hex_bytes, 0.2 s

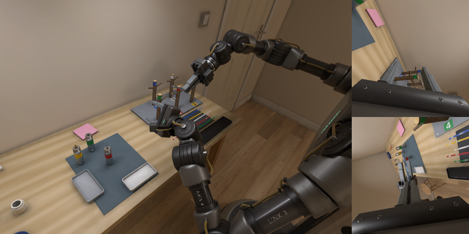R 87 378 651, -62 56 -55, 50 82 27, 5. L -39 455 585, -61 21 76, 27 -85 45, 58. Camera 636, 7 63 78, 99 -12 0

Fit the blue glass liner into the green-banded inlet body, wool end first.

8137F57FB8447809ABF5687E72289E97686D864785
